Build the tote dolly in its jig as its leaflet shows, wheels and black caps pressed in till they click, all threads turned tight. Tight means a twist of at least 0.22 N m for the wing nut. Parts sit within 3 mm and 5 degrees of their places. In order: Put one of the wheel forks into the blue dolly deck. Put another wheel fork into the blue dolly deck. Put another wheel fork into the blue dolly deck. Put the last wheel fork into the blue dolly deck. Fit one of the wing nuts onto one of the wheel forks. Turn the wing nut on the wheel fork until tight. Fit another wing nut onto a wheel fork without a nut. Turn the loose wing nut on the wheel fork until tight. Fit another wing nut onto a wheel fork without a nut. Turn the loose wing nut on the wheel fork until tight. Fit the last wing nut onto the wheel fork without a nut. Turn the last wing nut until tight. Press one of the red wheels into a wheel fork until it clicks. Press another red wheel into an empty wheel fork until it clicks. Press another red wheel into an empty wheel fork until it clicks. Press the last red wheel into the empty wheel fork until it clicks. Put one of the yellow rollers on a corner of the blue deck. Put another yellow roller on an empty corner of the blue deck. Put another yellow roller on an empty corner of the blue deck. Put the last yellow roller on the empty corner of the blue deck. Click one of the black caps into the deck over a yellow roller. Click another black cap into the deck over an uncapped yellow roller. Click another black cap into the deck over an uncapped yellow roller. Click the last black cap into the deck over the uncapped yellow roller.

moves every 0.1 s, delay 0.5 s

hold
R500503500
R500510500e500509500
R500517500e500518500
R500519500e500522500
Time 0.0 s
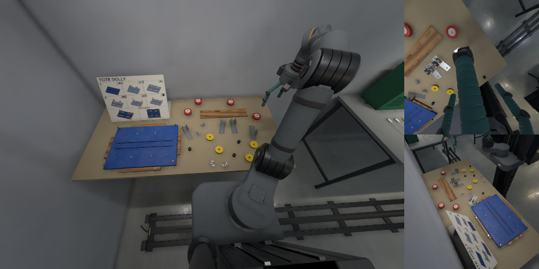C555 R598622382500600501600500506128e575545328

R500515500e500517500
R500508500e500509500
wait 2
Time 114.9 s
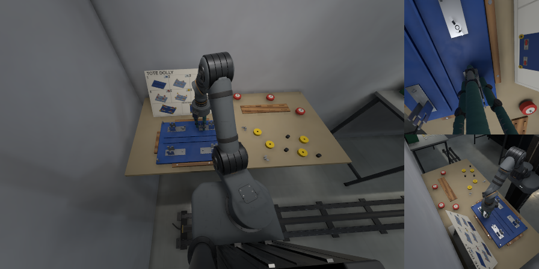C555 R500672387500600500426500568041e513555348

hold
hold
R500500500500520500500
R500500500501540500500
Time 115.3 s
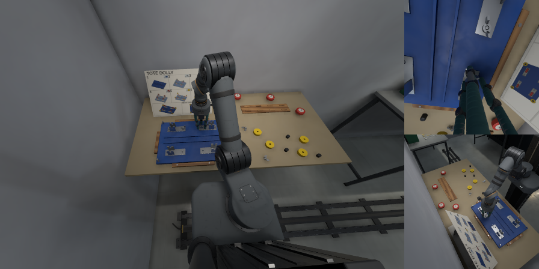C555 R500672387500600500411500546027e514556349

R500500500501550500500
R500500500500553499500
R500500500500555499500
R500500500500555499500
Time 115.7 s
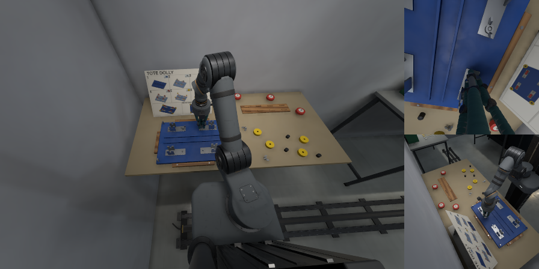C555 R500672387500600500413500549018e514556349

R500500500500555499500
R500500500500555499500
R500500500500555499500
R500500500500555499500e492503495
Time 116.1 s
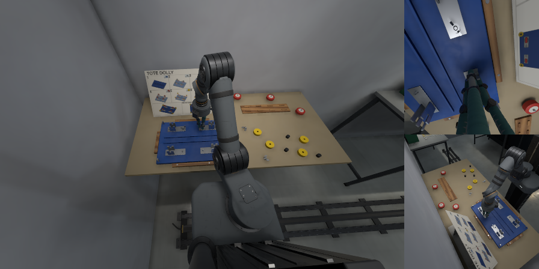C555 R500672387500600500470500595017e512555348

R500500500500555499500
R500500500500555499500
R500500500500555499500
R500500500500555500500
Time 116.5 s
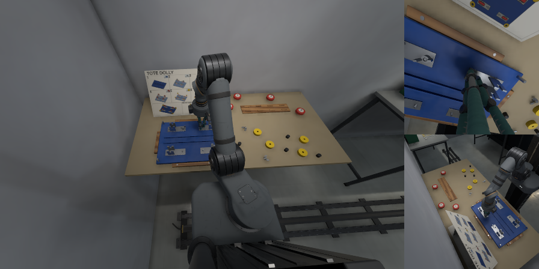C555 R500672387499600500559500580017e511556347

R500500500500555500500
R500500500500555500500
R500500500500555500500
R500500500500555500500
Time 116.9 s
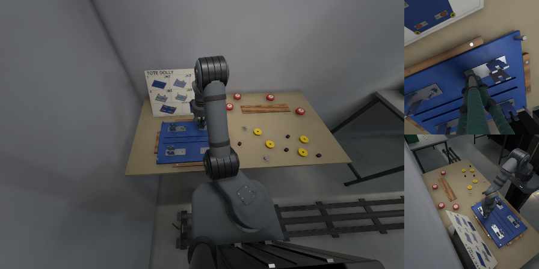C555 R500672387500600501598500520017e508557345

R500500500500555500500
R500500500500555500500
R500500500500555500500
R500500500500555500500
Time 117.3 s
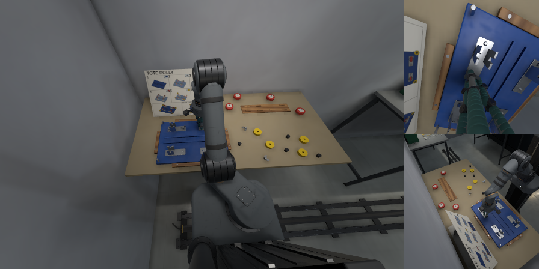C555 R500672387500600500574500433017e506558344

R500500500501555500500
R500500500501554500500
R500500500500549500500
R500500500500543499524
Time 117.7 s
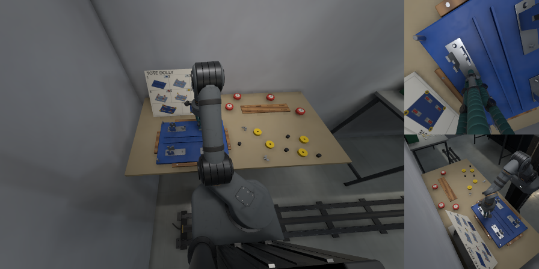C555 R500672387500600500500500400017e505560343

R500500500501531499500
R499500500501520500500
R500500500500510500500
R500500500500501500500
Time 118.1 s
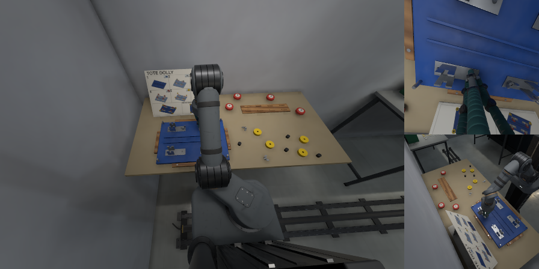C555 R500672388500600500429500430017e505561342

R500500500500487500500
R500500499500473500500
R500500500500459500500
R500500500500449500500
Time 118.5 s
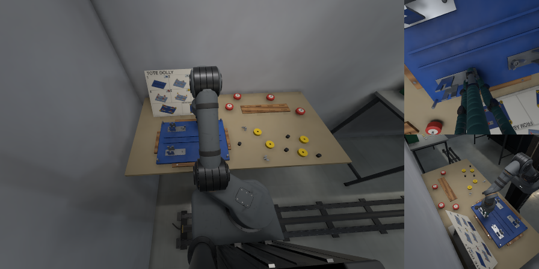C555 R500672388500600500410500457036e504562342

R500500500499446500500e501498501
R500500500499446500500
R500500500499445501500
R501500500499445501500
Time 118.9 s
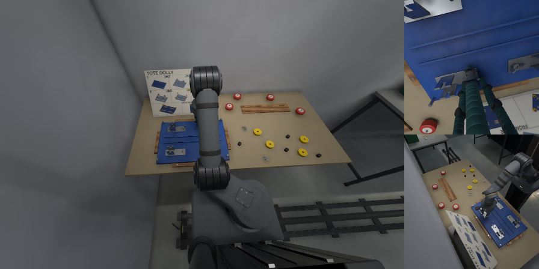C555 R500672387500600500425501434041e505561342

R501500500500445501500
R500500499500446500500
R499500500500446500500
R499500500499445500500
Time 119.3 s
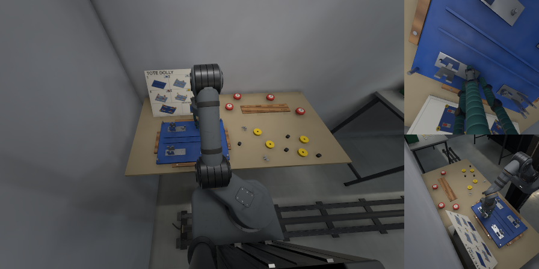C555 R500672387501600500496500400041e505560343

R500500500499445500500
R501500500499446501500
R500500500499446501500
R500500500499445500500
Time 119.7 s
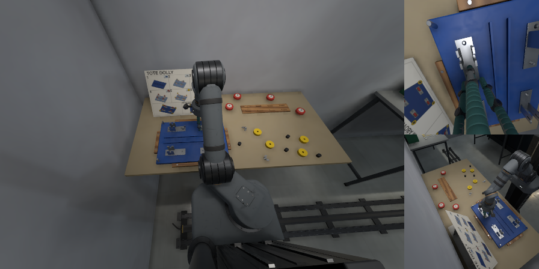C555 R500672387501600500571500430041e506558344

R500500500500445500500
R500500500500446501500
R501500499499446501500
R501500500499445500500
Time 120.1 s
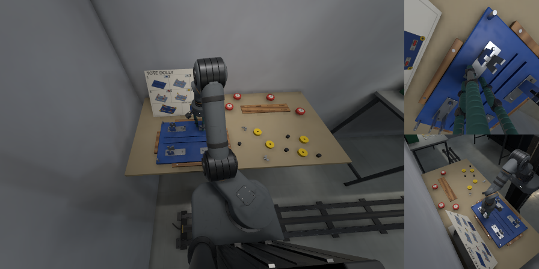C555 R500672387500600500600500505041e508557346

R500500500499445500500e501500501
R499500500500446500500
R499500499500446500500
R501500500499446500500
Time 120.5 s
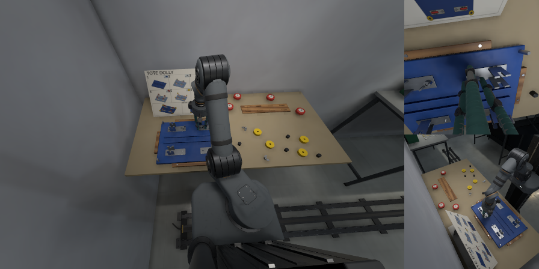C555 R500672387500600500563500577041e510556347

R501500501499447500500
R500500500500451500500
R500500499500463500500
R500500500500475501460
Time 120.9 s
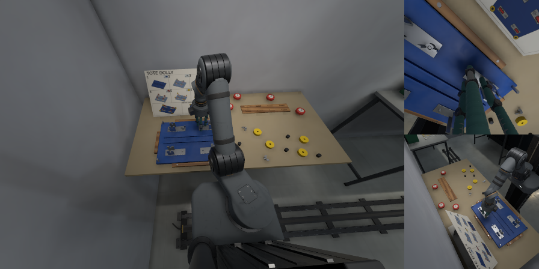C555 R500672387500600501486500599041e511556348

R500500501500485501500
R500500500500493500500
hold
R499500500500499500500
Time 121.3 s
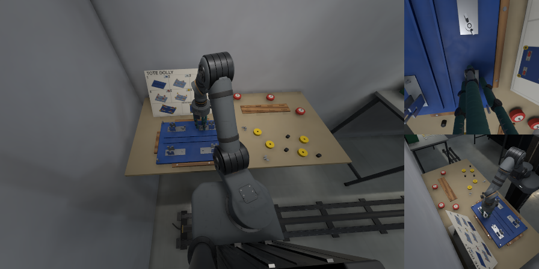C555 R500672387501600500422500562041e513555348

R500500500
hold
hold
hold
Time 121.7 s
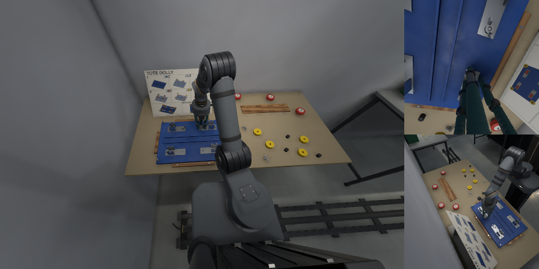C555 R500672387500600500411500546021e514555348

R500500500499520500500
R500500500499541500500
R500500500500550500500
R500500500500553500500
